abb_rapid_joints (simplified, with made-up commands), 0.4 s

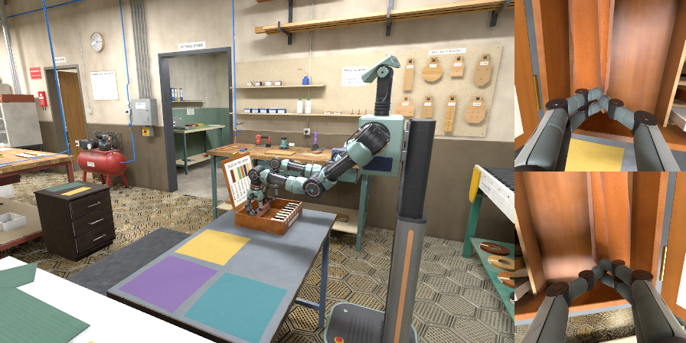R joints 38 -12 60 -4 -90 6, 638 -108 873, 14 11 -98, 99 -1 14, 0, tips 0 -5 144, 12 7 147, -12 8 145. L joints 38 -12 59 -4 -89 6, 640 107 872, 14 -11 -98, -99 1 -15, 0, tips 0 7 143, 12 -5 145, -12 -5 145. Torso joints 766. Base. Camera 18 1402 1458, 41 -88 -24, -91 -42 0
T_ROB_R: MoveAbsJ [38.0,-11.9,60.4,-4.1,-89.8,6.4], v10, fine, tool0;
T_ROB_R: g_MoveTo 0.0;
T_ROB_R: Set_thumb [0.0,-5.0,143.9];
T_ROB_R: Set_index [11.5,6.7,146.9];
T_ROB_R: Set_middle [-11.5,7.6,144.8];
T_ROB_L: MoveAbsJ [38.5,-11.8,59.4,-3.7,-89.2,5.5], v10, fine, tool0;
T_ROB_L: g_MoveTo 0.0;
T_ROB_L: Set_thumb [0.0,6.5,143.2];
T_ROB_L: Set_index [11.5,-5.3,144.6];
T_ROB_L: Set_middle [-11.5,-5.3,145.3];
Set_torso [766.1];
Set_base [0.0,0.0,0.0];

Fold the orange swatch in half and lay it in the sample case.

T_ROB_R: MoveAbsJ [35.5,-11.9,60.8,-3.6,-91.5,6.6], v100, fine, tool0;
T_ROB_R: Set_thumb [0.0,4.1,139.6];
T_ROB_R: Set_index [11.5,-5.1,141.8];
T_ROB_R: Set_middle [-11.5,3.0,142.8];
T_ROB_L: MoveAbsJ [36.2,-11.9,59.5,-3.6,-90.9,5.7], v80, fine, tool0;
T_ROB_L: Set_thumb [0.0,-0.7,139.9];
T_ROB_L: Set_index [11.5,-0.1,142.3];
T_ROB_L: Set_middle [-11.5,2.2,142.1];
